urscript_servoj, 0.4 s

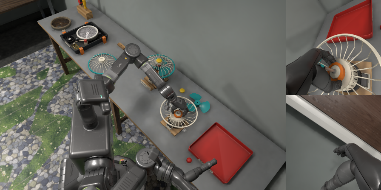R joints 13 132 27 131 -130 81 6, 399 -348 677, 99 3 12, 3 -100 2, 96, tips 15 -12 123, 21 106 124, 4 106 125, -13 107 122, -28 104 102. L joints 103 54 -121 110 57 -42 55, 491 219 123, -1 1 -100, -95 31 2, 50, tips 16 -14 124, 24 -79 125, 7 -79 125, -9 -41 57, -21 -41 52. Torso joints 324. Base. Camera 155 -478 1298, 9 59 -80, 99 -13 1
servoj([0.2336, 2.3065, 0.4753, 2.2806, -2.2694, 1.4198, 0.1054]) # right
rq_move(0) # right
set_thumb([0.015, -0.012, 0.123]) # right
set_index([0.021, 0.106, 0.124]) # right
set_middle([0.004, 0.106, 0.125]) # right
set_ring([-0.013, 0.107, 0.122]) # right
set_little([-0.028, 0.104, 0.102]) # right
servoj([1.7903, 0.9468, -2.1060, 1.9204, 0.9989, -0.7318, 0.9679]) # left
rq_move(123) # left
set_thumb([0.016, -0.014, 0.124]) # left
set_index([0.024, -0.079, 0.125]) # left
set_middle([0.007, -0.079, 0.125]) # left
set_ring([-0.009, -0.041, 0.057]) # left
set_little([-0.021, -0.041, 0.052]) # left
set_torso([0.324])
set_base([0.000, 0.000, 0.0000])

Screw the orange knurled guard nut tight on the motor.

servoj([0.2300, 2.3052, 0.4791, 2.2808, -2.2701, 1.4230, 0.1050]) # right
servoj([1.8013, 0.9583, -2.1324, 1.7613, 1.6637, -0.5356, -0.0667]) # left
rq_move(162) # left
set_thumb([0.015, -0.029, 0.122]) # left
set_index([0.023, -0.070, 0.124]) # left
set_middle([0.006, -0.071, 0.123]) # left
set_ring([-0.010, -0.042, 0.057]) # left
set_base([0.000, 0.000, 0.0002])
